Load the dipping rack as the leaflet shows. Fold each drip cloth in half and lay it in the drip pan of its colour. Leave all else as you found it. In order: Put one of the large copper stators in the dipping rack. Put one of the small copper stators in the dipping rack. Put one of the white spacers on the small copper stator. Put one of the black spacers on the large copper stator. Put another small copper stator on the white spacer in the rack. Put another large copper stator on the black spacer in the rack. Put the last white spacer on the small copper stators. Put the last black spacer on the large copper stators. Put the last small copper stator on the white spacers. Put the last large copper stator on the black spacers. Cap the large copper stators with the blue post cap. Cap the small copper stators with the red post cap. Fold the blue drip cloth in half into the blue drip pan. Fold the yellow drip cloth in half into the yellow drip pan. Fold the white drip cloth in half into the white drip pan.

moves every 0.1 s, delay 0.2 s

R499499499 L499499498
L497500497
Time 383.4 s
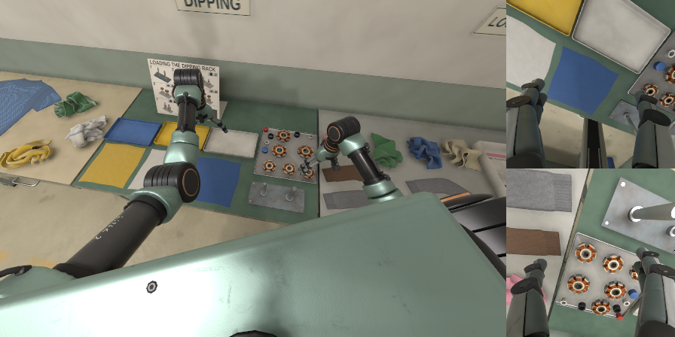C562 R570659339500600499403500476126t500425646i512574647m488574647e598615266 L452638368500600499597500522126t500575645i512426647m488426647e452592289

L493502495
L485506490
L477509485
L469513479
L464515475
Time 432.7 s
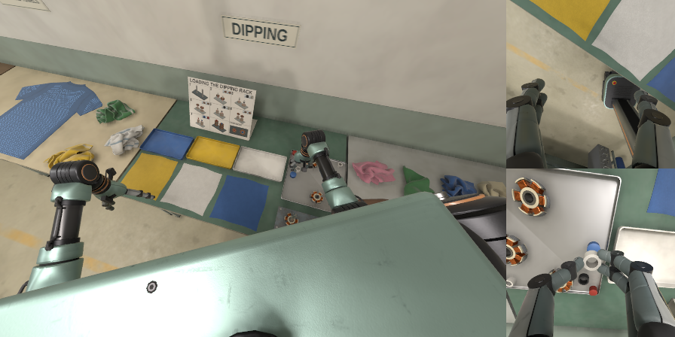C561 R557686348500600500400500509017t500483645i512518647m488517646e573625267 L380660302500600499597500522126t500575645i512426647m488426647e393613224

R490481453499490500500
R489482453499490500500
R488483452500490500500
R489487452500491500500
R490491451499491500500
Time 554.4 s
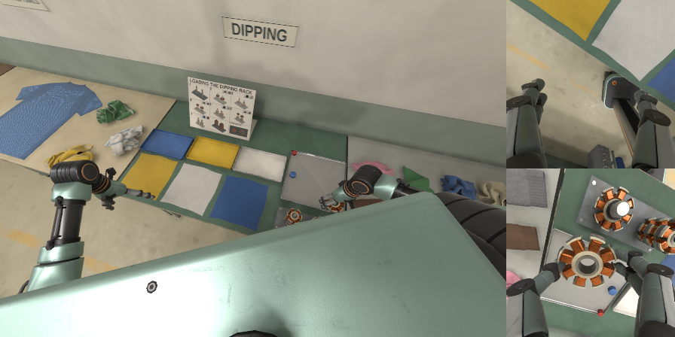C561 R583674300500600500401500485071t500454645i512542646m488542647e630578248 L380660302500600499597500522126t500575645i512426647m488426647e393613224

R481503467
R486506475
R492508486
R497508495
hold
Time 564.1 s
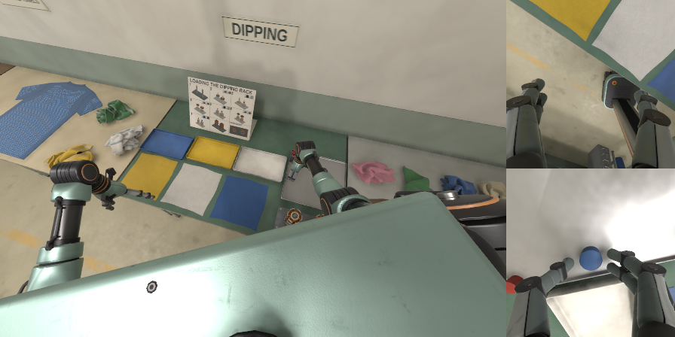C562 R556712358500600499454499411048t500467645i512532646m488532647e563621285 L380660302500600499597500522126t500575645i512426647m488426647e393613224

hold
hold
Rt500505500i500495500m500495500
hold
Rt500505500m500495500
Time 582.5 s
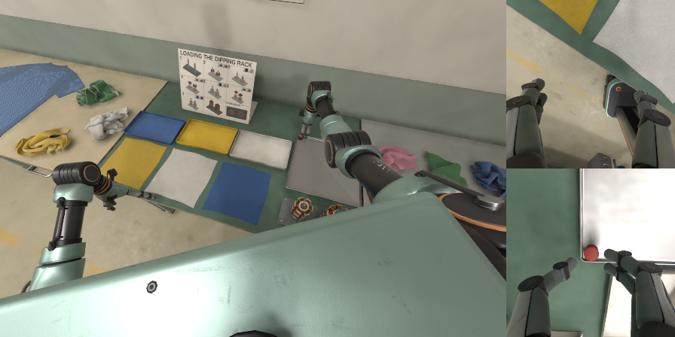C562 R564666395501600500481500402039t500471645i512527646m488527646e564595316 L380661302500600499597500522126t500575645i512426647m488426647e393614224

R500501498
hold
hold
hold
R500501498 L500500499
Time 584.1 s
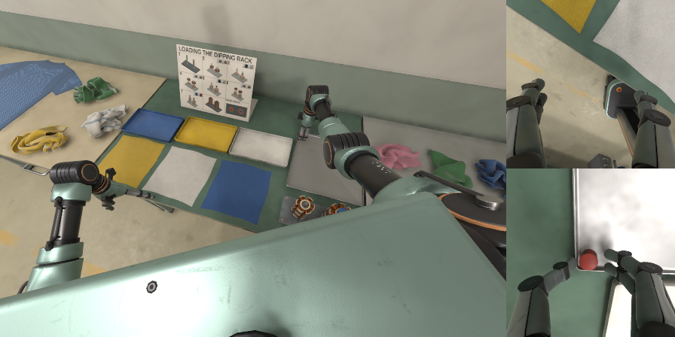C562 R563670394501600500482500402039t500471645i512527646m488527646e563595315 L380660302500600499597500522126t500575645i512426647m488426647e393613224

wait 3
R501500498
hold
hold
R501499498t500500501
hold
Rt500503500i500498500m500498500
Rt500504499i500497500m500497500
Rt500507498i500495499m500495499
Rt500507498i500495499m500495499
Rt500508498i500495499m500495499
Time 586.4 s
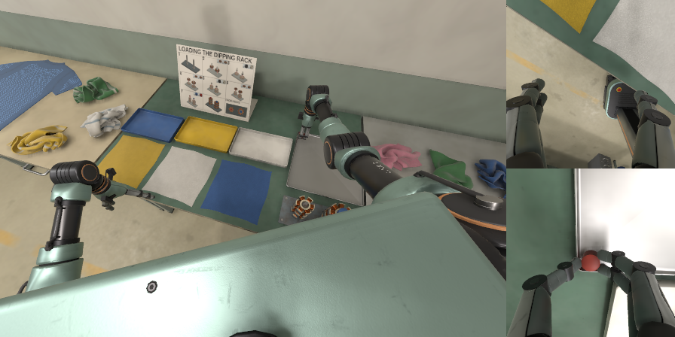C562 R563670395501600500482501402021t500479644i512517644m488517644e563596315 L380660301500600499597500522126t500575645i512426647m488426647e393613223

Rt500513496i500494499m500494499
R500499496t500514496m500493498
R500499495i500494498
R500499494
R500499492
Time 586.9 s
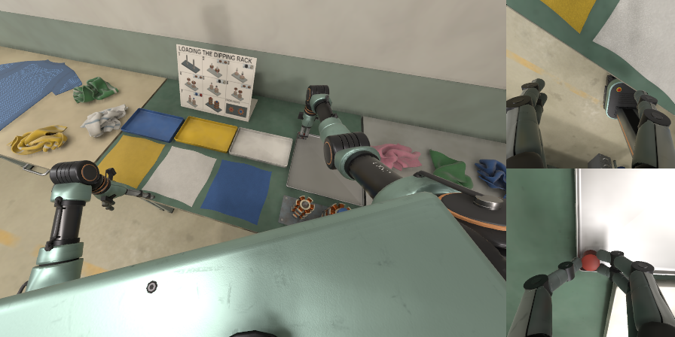C562 R563670394501600500482501402019t500479645i512516645m488516645e563596315 L380660301500600499597500522126t500575645i512426647m488426647e393613223

R500499491m500494498
R501499490
R501500491
R501501492
hold
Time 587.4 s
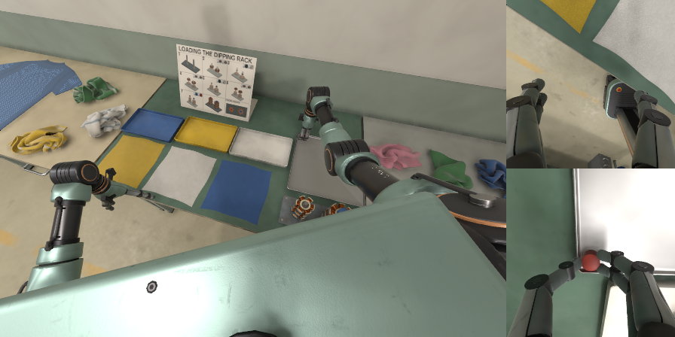C562 R563670392501600500482501402019t500480645i512516645m488516645e565600311 L380660301500600499597500522126t500575645i512426647m488426647e393613223

hold
R500500496
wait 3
R500500497
R500499498
R499498498
R499497498
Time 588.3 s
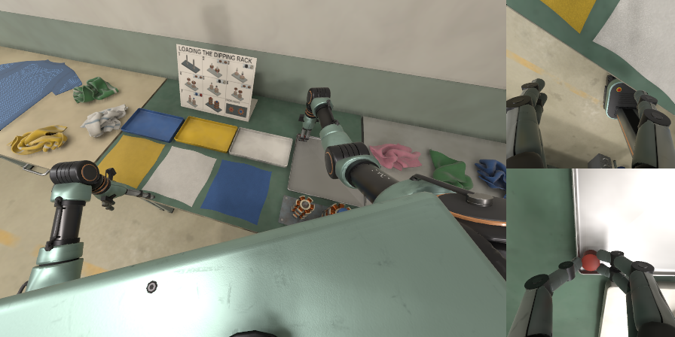C562 R563670391501600500482501402019t500480645i512516645m488516645e565601311 L380660301500600499597500522126t500575645i512426647m488426647e393613223

hold
R500496498
hold
Rt500514495i500491498m500491498
hold
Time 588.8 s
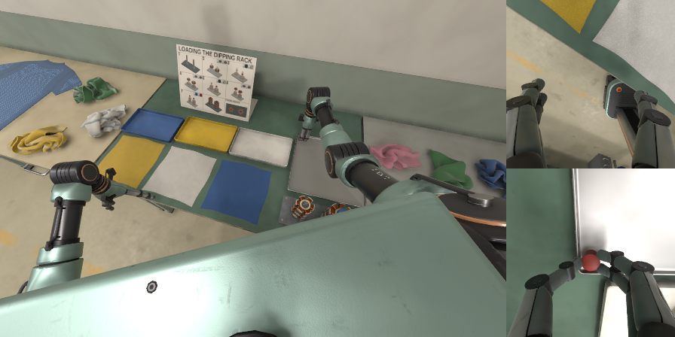C562 R563669391501600500482500402019t500481645i512517645m488517645e565601311 L380660301500600499597500522126t500575645i512426647m488426647e393613224

R500499500
Rt500512495i500489496m500489496
hold
hold
hold
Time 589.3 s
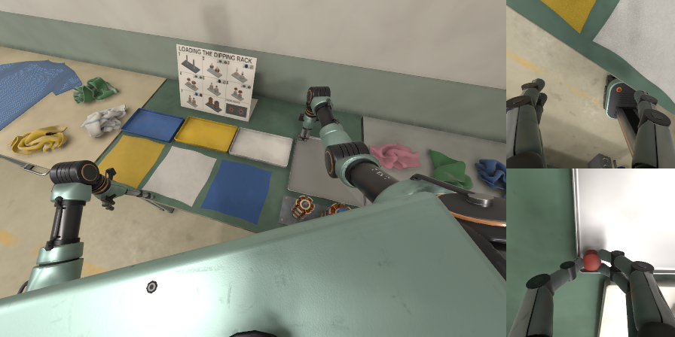C562 R563669391501600500482500402018t500482645i512518646m488517646e565601311 L380660302500600499597500522126t500575645i512426647m488426647e393613224

R501499497
R501499494
R502499492
R502498491
R502498490
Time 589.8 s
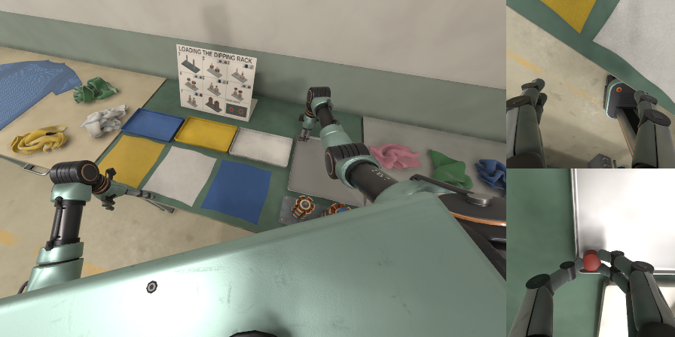C562 R563669390501600500482500402018t500481645i512517646m488517646e566603309 L380660302500600499597500522126t500575645i512426647m488426647e393613224

R501499491
R501501493
R501501496
hold
Rt500509496i500492497m500492497
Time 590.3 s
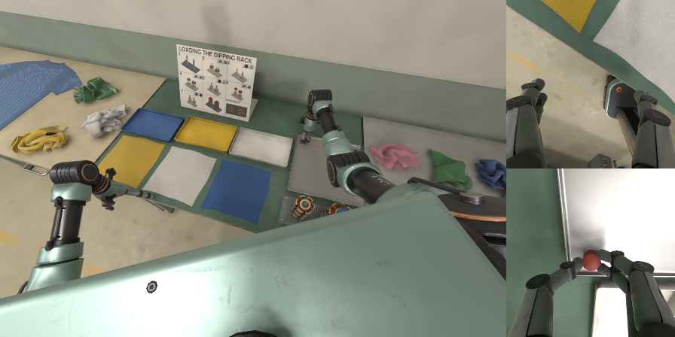C562 R564669386501600500482500402018t500481645i512517646m488517646e567606306 L380660302500600499597500522126t500575645i512426647m488426647e393613224

R501499500t500503499i500497499m500497499
Rt500499500i500501500m500501500
R501499499t500498500i500502500m500503500
Rt500497500i500504500m500504500
Rt500496500i500504500m500504500
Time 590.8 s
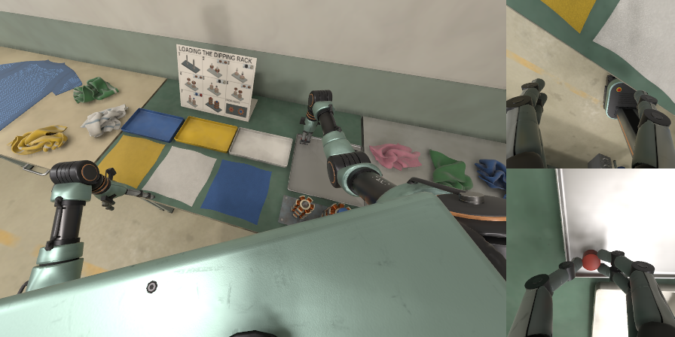C562 R564669386501600500482500402022t500479645i512519646m488518646e567606306 L380660302500600499597500522126t500575645i512426647m488426647e393613224

Rt500495500i500506500m500506500
hold
Rm500504500
Ri500502501
hold
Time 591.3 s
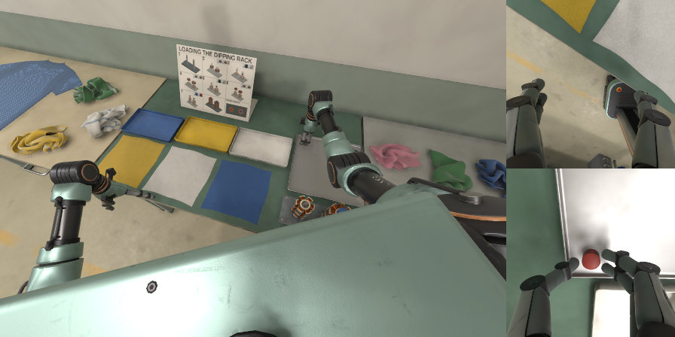C562 R564669386501600500482500402034t500474645i512525646m488525646e567606306 L380660302500600499597500522126t500575645i512426647m488426647e393613224

R500500499
R500502499
R500502499t500499501
R500501499
R500500499
hold
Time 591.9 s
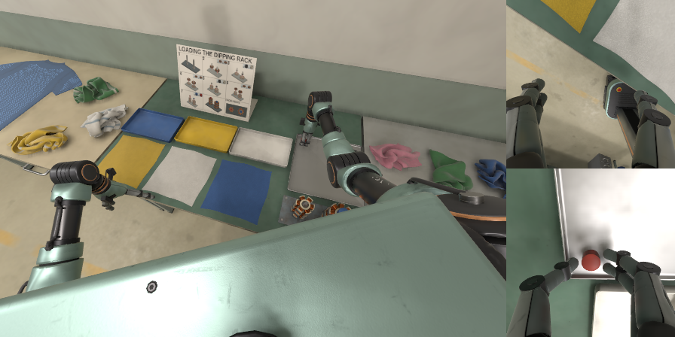C562 R564670386501600500482500402036t500473646i512526647m488526646e567606306 L380660302500600499597500522126t500575645i512426647m488426647e393613224

hold
Rt500505500i500495500m500497501
Rt500506500m500496501
Rt500506500i500495500
Rt500506500i500495500m500494500
Rt500506500i500495500m500494500
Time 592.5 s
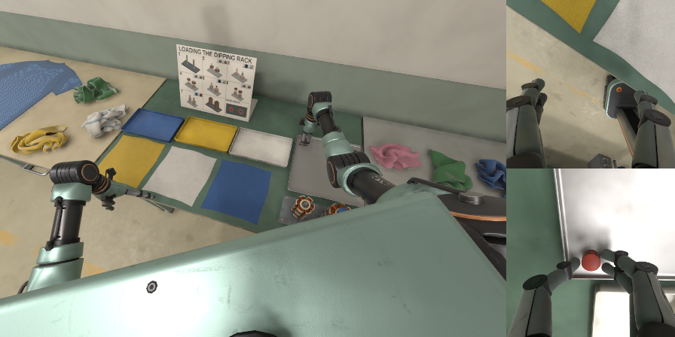C562 R564670386501600500482500402027t500478646i512522647m488523647e567606306 L380660302500600499597500522126t500575645i512426647m488426647e393613224

Rt500506500i500495500m500494500
Rt500501500i500499500m500494500
Rt500503499i500498499m500498499
Rt500511496i500492497m500493497
Rt500519492i500486495m500488495
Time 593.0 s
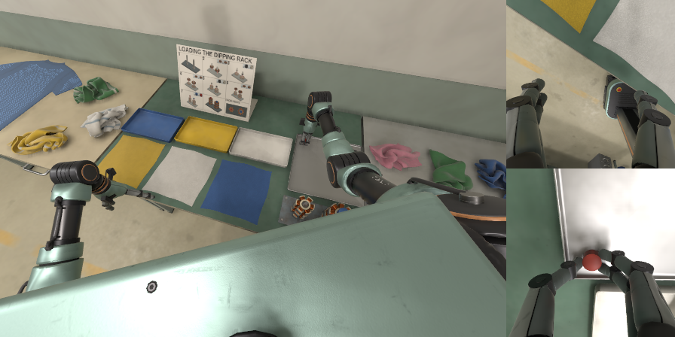C562 R564670386501600500482500402020t500481647i512519647m488517648e567606306 L380660302500600499597500522126t500575645i512426647m488426647e393613224

hold
Rt500516493
R500496499 L500496499
R501490499e499490502 L500490499e501492502
R501484499e499482502 L500483499e501485502
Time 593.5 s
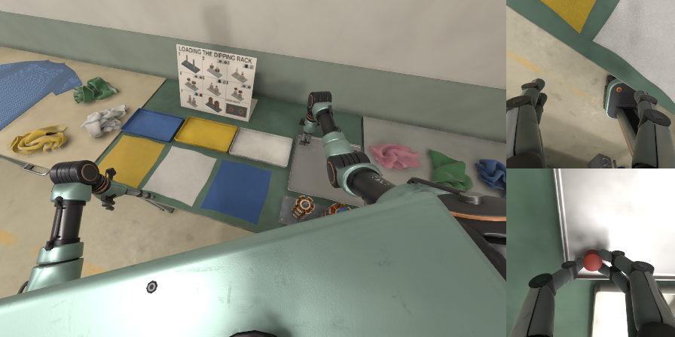C562 R564670386501600500482500402017t500483645i512519647m488517647e567606306 L380660302500600499597500522126t500575645i512426647m488426647e393613224

R501478499e499477502 L501478499e502480502
R500474498e499477502 L501474499e500478502
R500471499e500476502 L500472499e499477502
R500473499e500477502 L500474499e499477502
R500476499e499477502 L501477499e501479502
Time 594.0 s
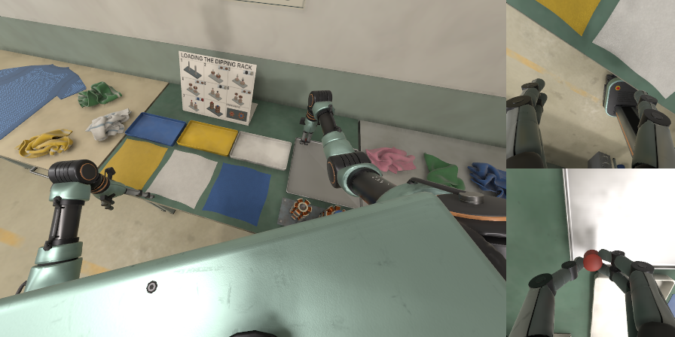C562 R564669386501600500482500402017t500483645i512519647m488517647e567606306 L380658302500600499597500522126t500575645i512426647m488426647e392613224

R501477499e499476502 L501476499e501478502
R501477499e499476502 L500477499e501478502
R501477499e499476502 L500477499e501479502
R500477499e499476502 L500477499e501479502
R500478499e499477502 L501477499e501479502
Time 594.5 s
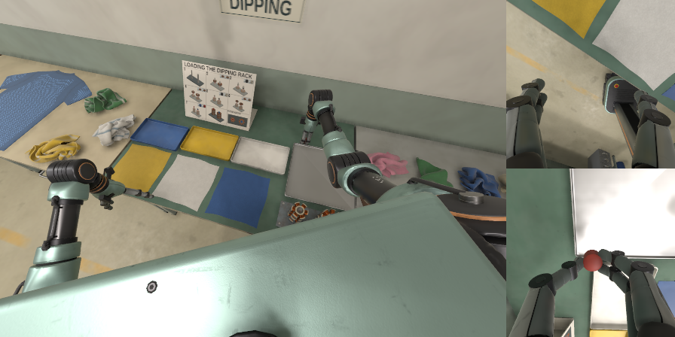C562 R564668386501600500482500402017t500483645i512519647m488517647e567606306 L380658302500600499597500522126t500575645i512426647m488426647e392613224

R500478498e499478502 L501479499e501480501
R500478498e499477502 L500479499e501480502
R501478499e499476502 L500478499e501479502
R501477499e499476502 L500477499e501479502
R501477499e499476502 L501477499e501479502
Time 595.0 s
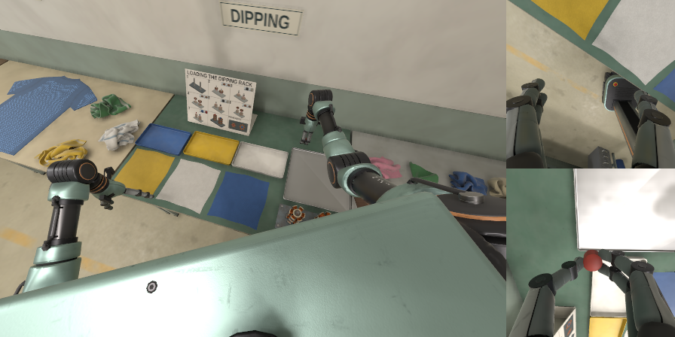C562 R564669386501600500482500402017t500483645i512519647m488517647e567606306 L380658302500600499597500522126t500575645i512426647m488426647e392613224

R500480499e498476502 L501480498e503480501
R500487499e498479502 L501487498e504484501
R500493499 L500494499
hold
hold
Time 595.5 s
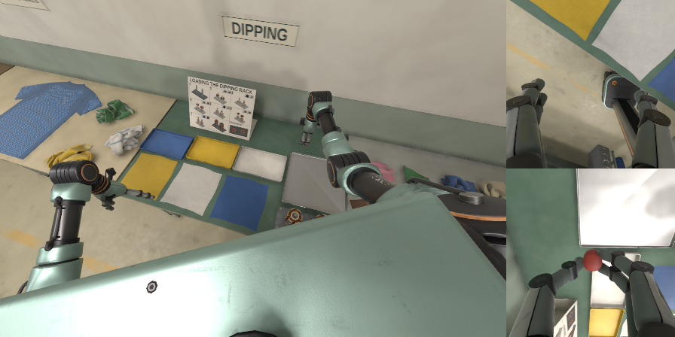C561 R564671386501600500482500402017t500483645i512519647m488517647e567606306 L380660302500600499597500522126t500575645i512426647m488426647e393613224

hold
hold
R500499494500502500500
R499499489500504500500 L501498498
R497500481500506500500
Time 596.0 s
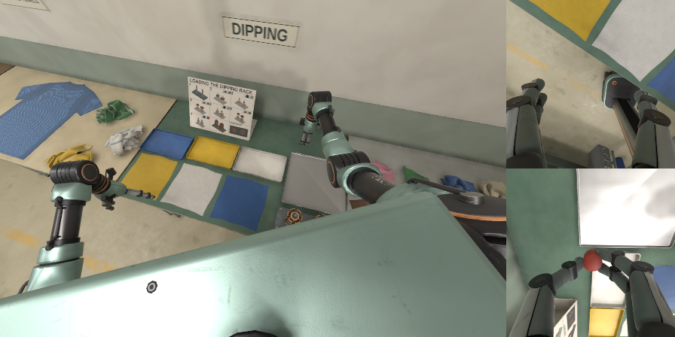C562 R564670385501600500481500402017t500483645i512519647m488517647e567606305 L380660302500600499597500522126t500575645i512426647m488426647e393613224

R496500474500509500500
R494501464500513500500
R492501456500517501500
R491501452500518501500t500517493i500484495m500486495
R491501452499518500500t500519492i500483494m500484494
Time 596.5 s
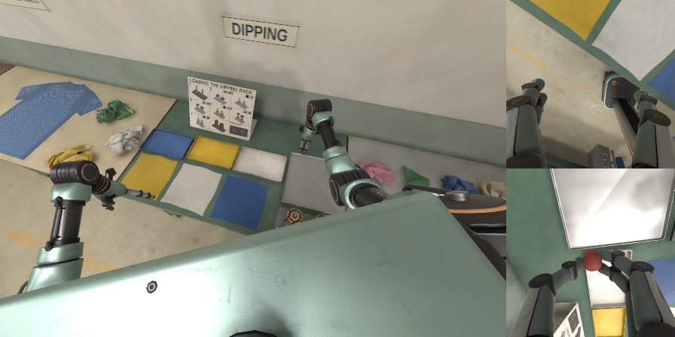C562 R561671371501600500462500407017t500483645i512519647m488517647e571616291 L380660302500600499597500522126t500575645i512426647m488426647e393613224

R491501452499518500500t500521491i500481493m500483493
R492501452499518500500t500521490
R492501451499519501500
R491501452500518501500i500482493
R491500452500518500500
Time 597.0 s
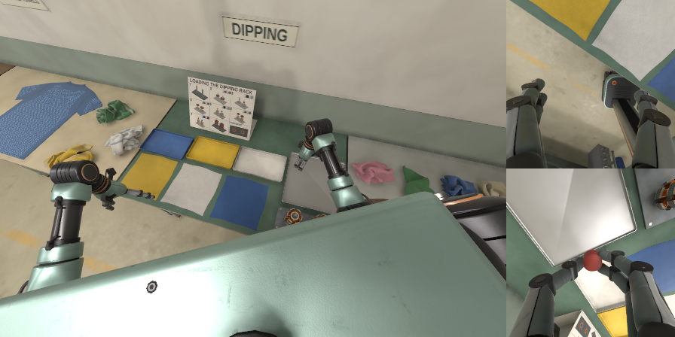C562 R556672346501600499434500425017t500484645i512518647m488516646e576624269 L380660302500600499597500522126t500575645i512426647m488426647e393613224

R490500451499519500500t500518492i500484494m500485494
R490501452499519501500t500516494i500486495m500487495 L500499499
R491503451500518500500t500515494m500488495
R491502451500518500500
R491501452499518500500i500487495m500488496
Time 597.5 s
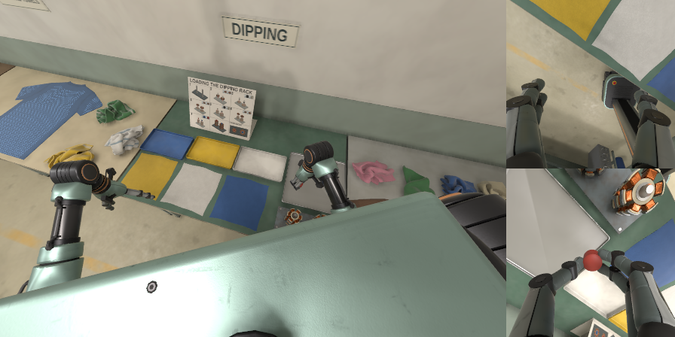C561 R551673321500600500413500451017t500483646i512518647m488516647e575626246 L380660302500600499597500522126t500575645i512426647m488426647e393613224

R491501452499517500500
R492502454500514500500
R494503461500509500500
R496505470
R498507483
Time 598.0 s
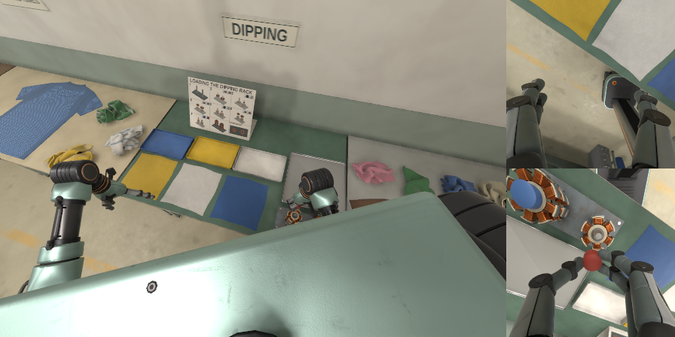C561 R547674298500600499403500475017t500483646i512518647m488516647e566622221 L380660302500600499597500522126t500575645i512426647m488426647e393613225

R499508493
R500505499
hold
hold
hold
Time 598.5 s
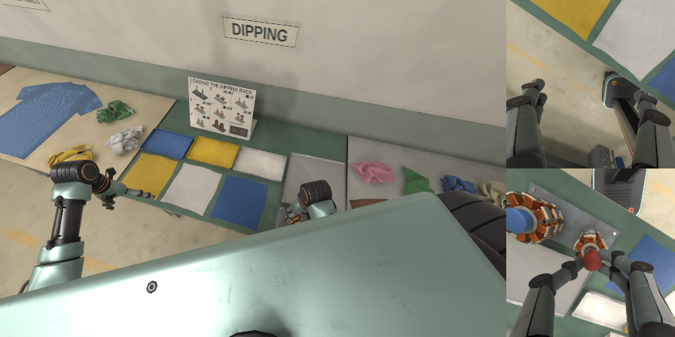C561 R546677294500600499403500475017t500483646i512518647m488516647e563620216 L380660302500600499597500522126t500575645i512426647m488426647e393613225

R501500498
R502502499
R502504499
R502505500
R501505499
R501503499
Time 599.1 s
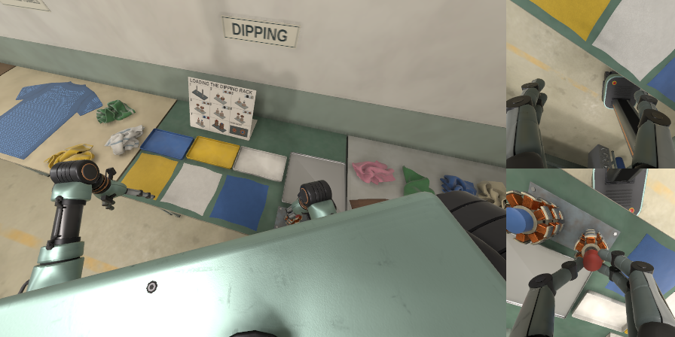C561 R546678294500600499403500475017t500483646i512518647m488516647e564620216 L380660302500600499597500522126t500575645i512426647m488426647e393613225

R501502499
R501502500
R501502500
R501502500
R501502499
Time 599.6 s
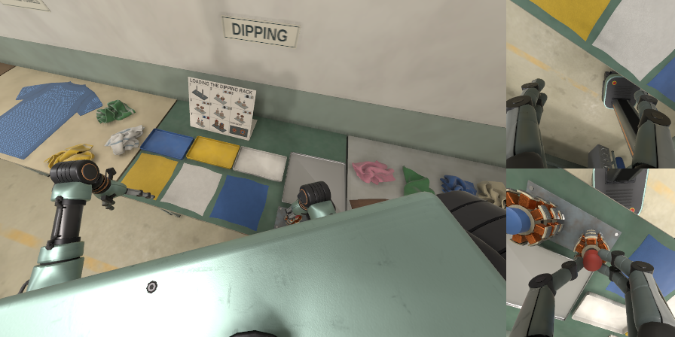C561 R546680294500600499403500475017t500483646i512518647m488516647e564621217 L380660302500600499597500522126t500575645i512426647m488426647e393613225

R500502499
R500502499
R500502499
R501502499
R501502499
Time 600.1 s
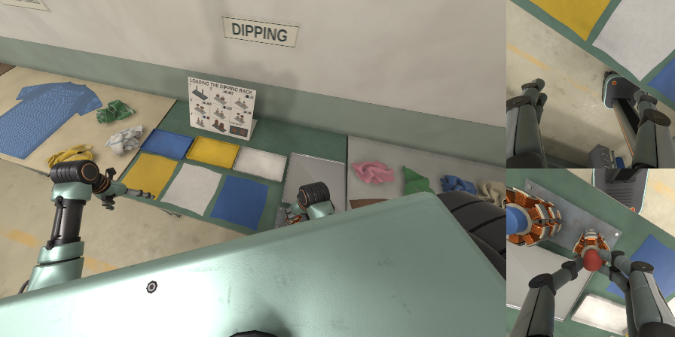C561 R546681294500600499403500475017t500483646i512518647m488516647e564621217 L380660302500600499597500522126t500575645i512426647m488426647e393613225

R501502499t500517493i500485495m500486495
R500502499t500515494i500487495m500488495
R500502499
R501502499
R501502499t500516493i500486495
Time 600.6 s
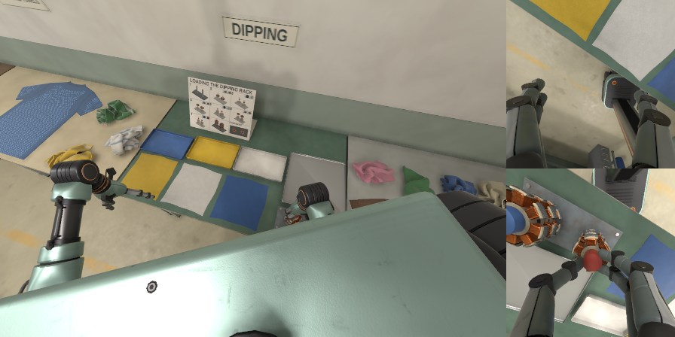C561 R546682294500600499403500475017t500483646i512518647m488516646e563621217 L380660302500600499597500522126t500575645i512426647m488426647e393613225

R501502499t500515494i500487496m500489496
R501502499
R501503499t500517493i500485495m500487496
Rt500519492i500484494m500486495
R501499499t500521490i500482493m500484494
hold
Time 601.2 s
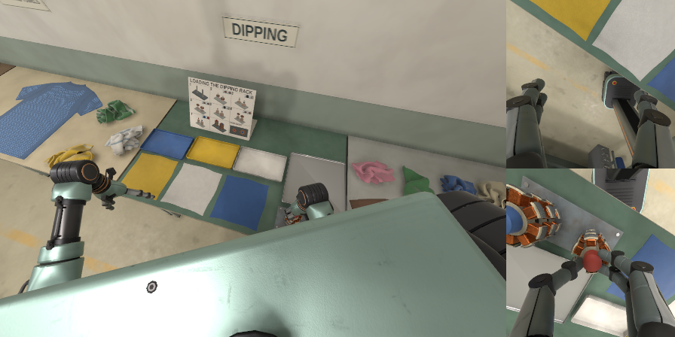C561 R546683295500600499403500475017t500483646i512518646m488516646e564621217 L380660302500600499597500522126t500575645i512426647m488426647e393613225

hold
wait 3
R501501499t500516494i500487496m500488496
R501503499t500515494m500489496
R501504498t500516493i500486495m500488495
R501504498t500518492i500485494m500486495
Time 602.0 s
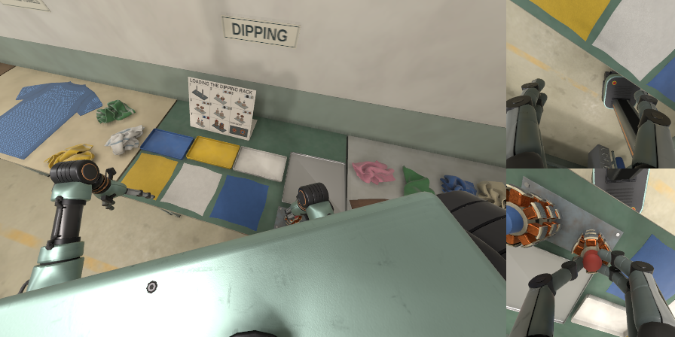C561 R546683294500600499403500475017t500483645i512518646m488516646e564621217 L380660302500600499597500522126t500575645i512426647m488426647e393613225

R501505499t500520491i500483494m500485494
Rt500521490m500484494
hold
R501505498i500483494
hold
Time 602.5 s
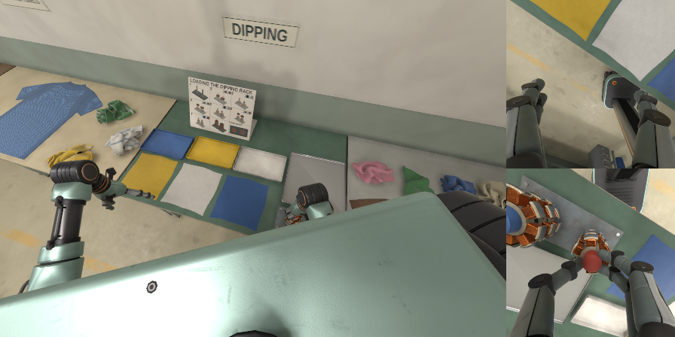C561 R546684295500600499403500475016t500483645i512518646m488516646e564621217 L380660302500600499597500522126t500575645i512426647m488426647e393613225

hold
hold
R501505498
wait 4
R501501499
R501502498
hold
R501501498
R501500498
R501499498
hold
hold
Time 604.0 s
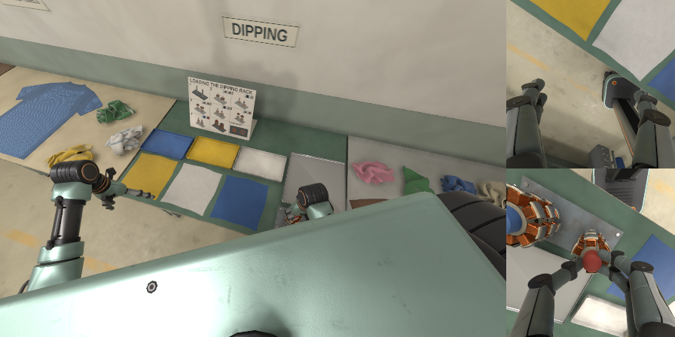C561 R546683294500600499403500475016t500483645i512518646m488516646e564621217 L380660302500600499597500522126t500575645i512426647m488426647e393613225

hold
hold
hold
hold
hold
R501498499
hold
hold
R501498499
hold
hold
hold
hold
hold
R501499499
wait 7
Rt500515494i500487495m500489496
Rt500504499i500496499m500497499
Rt500499500i500501500m500501500
Rt500498500i500502500m500502500
R501500499t500497500i500503500m500503500
Rt500496500i500504500m500504500
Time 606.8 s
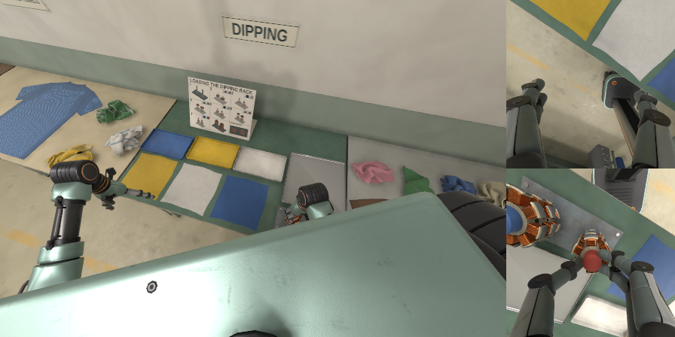C561 R546683294500600499403500475021t500481646i512520647m488518646e564621217 L380660302500600499597500522126t500575645i512426647m488426647e393613225

Rt500487500i500514500m500514500
Rt500487500i500512500m500514500
Rm500511500
hold
Ri500501500
hold
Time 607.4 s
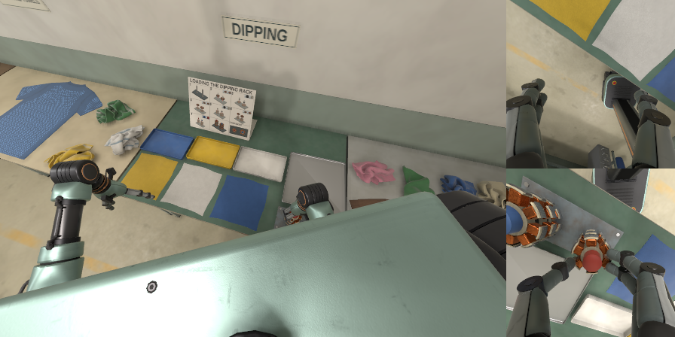C561 R546683294500600499403500475048t500467646i512533647m488532647e564621217 L380660302500600499597500522126t500575645i512426647m488426647e393613225

R501497499
R501488499
R501479499
R500474499
R500477499
R501486499
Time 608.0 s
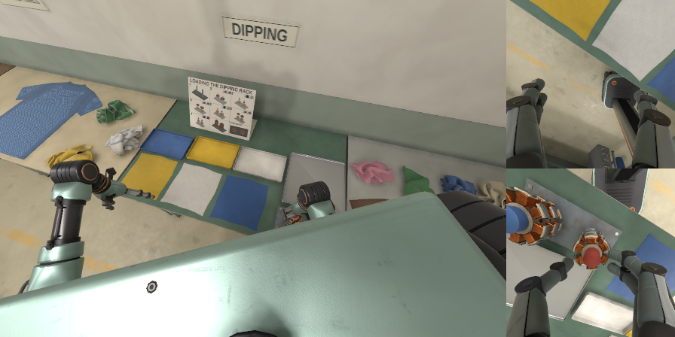C561 R546678294500600499403500475050t500466646i512533647m488533647e564621217 L380660302500600499597500522126t500575645i512426647m488426647e393613225

hold
hold
hold
hold
hold
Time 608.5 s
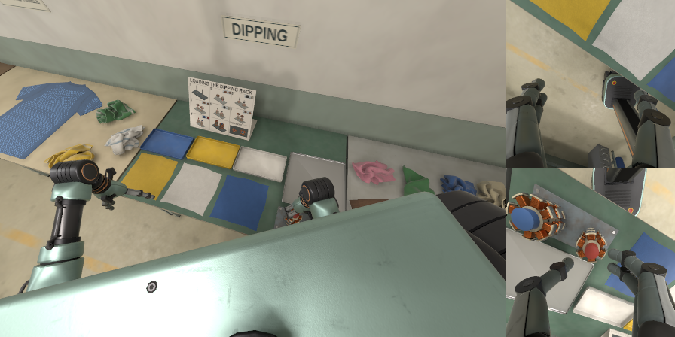C561 R546673294500600499403500475050t500466646i512533647m488533647e564621217 L380660302500600499597500522126t500575645i512426647m488426647e393613225

R500500500
hold
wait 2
B500501499
B498506491
B496516478
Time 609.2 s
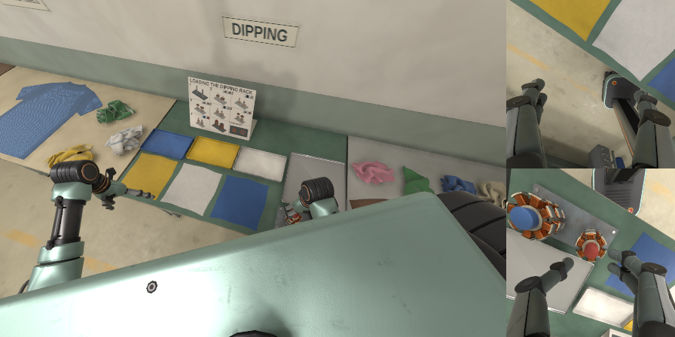C561 R546673294500600499403500475050t500466646i512533647m488533647e563621217 L380660302500600499597500522126t500575645i512426647m488426647e393613225

B493528462
B491538448
B490545438
B489552430
B488556424
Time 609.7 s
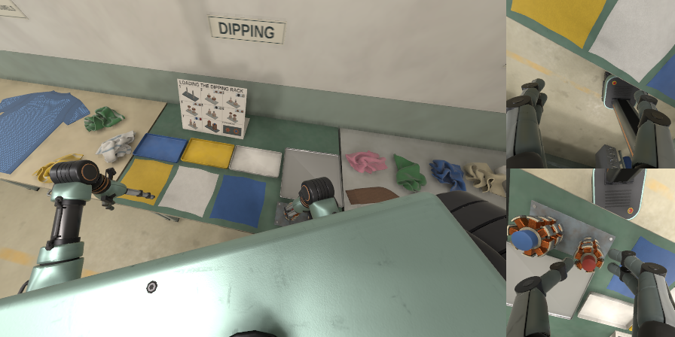C562 R545673294500600499403500475050t500466646i512533647m488533647e560621214 L379660302500600499597500522126t500575645i512426647m488426647e390613226

B488555425
B489554425
B490549432
B491542441
B492534452
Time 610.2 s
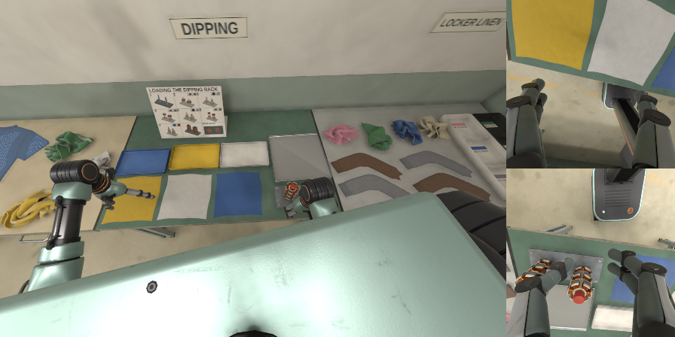C561 R546673295500600499403500475050t500466646i512533647m488533647e562621215 L380660303500600499597500522126t500575645i512426647m488426647e391613227

B494524466
B497512483
R504500501500500501500
hold
hold
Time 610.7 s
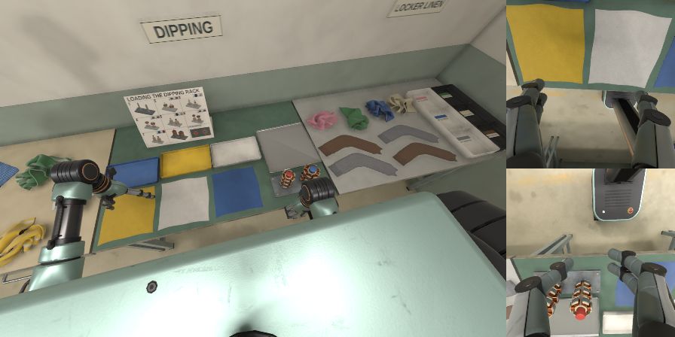C561 R547673295500600499403500475050t500466646i512533647m488533647e566621218 L381660303500600499597500522126t500575645i512426647m488426647e395614226

hold
R498499498
hold
hold
hold
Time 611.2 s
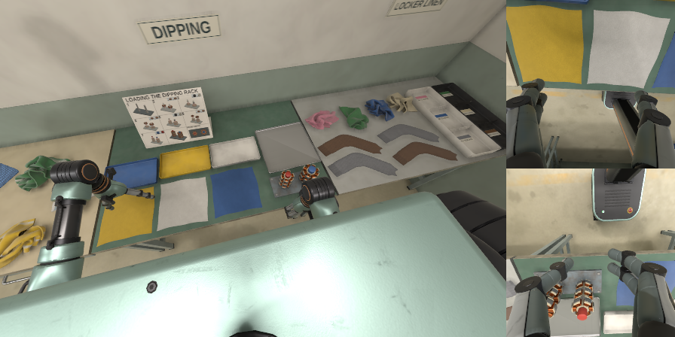C561 R546673295500600499403500475050t500466646i512533647m488533647e564621217 L380660302500600499597500522126t500575645i512426647m488426647e393613225

hold
B498500500
B489499500
B474498500
B459498500
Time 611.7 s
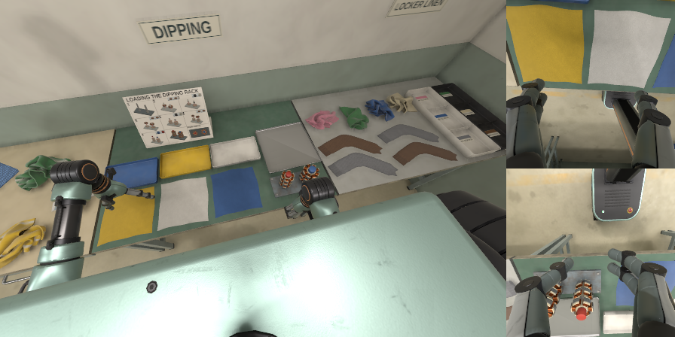C562 R546673294500600499403499475050t500466646i512533647m488533647e564621216 L380660302500600499597500522126t500575645i512426647m488426647e393613223

B451497499
B450497499
B458497499
B473499500
hold
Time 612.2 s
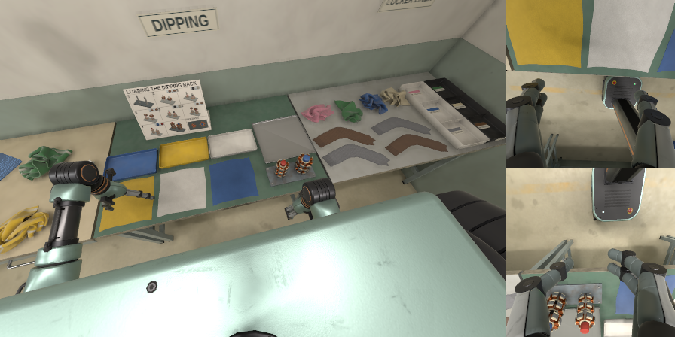C561 R546673295500600500403500475050t500466646i512533647m488533647e564621217 L380659302500600500597500522126t500575645i512426647m488426647e393613225

hold
hold
hold
L502497494
hold
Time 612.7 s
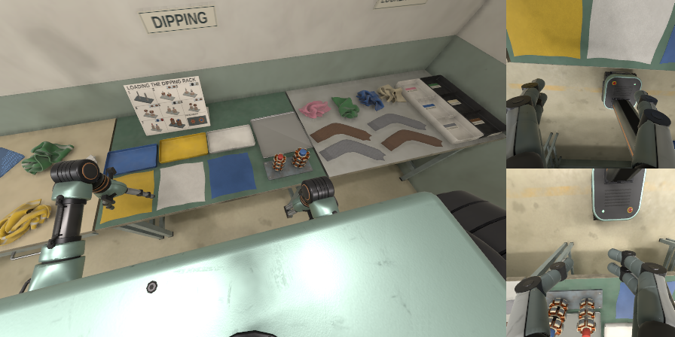C562 R546673294500600499403500475050t500466646i512533647m488533647e565621215 L380661302500600499597500522126t500575645i512426647m488426647e394613223

hold
hold
hold
hold
R500500503500501500500 L502500502500501500500
